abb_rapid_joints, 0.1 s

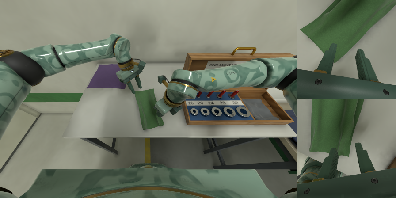R joints 94 32 -97 130 -136 93 33, 366 -63 79, 15 16 -98, 63 -77 -3, 34. L joints 94 24 -93 83 -103 95 -105, 497 64 85, -21 -25 -95, -74 67 -1, 38. Torso joints 313. Base. Head 0 54. Camera 149 0 479, 58 0 -81, 0 -100 0
T_ROB_R: MoveAbsJ [94.3,32.1,-96.9,130.0,-135.7,92.7,33.2], vmax, fine, tool0;
T_ROB_R: g_MoveTo 34.1;
T_ROB_L: MoveAbsJ [94.0,24.5,-93.1,82.7,-103.3,94.9,-104.6], vmax, fine, tool0;
T_ROB_L: g_MoveTo 37.6;
Set_torso [313.3];
Set_base [0.0,0.0,0.0];
Set_head [0.1,54.4];

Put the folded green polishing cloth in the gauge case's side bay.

T_ROB_R: MoveAbsJ [95.0,33.4,-97.0,129.7,-134.1,90.3,27.2], vmax, fine, tool0;
T_ROB_R: g_MoveTo 37.1;
T_ROB_L: MoveAbsJ [93.0,28.3,-91.4,87.0,-103.1,93.5,-98.2], vmax, fine, tool0;
Set_base [0.0,0.1,0.0];
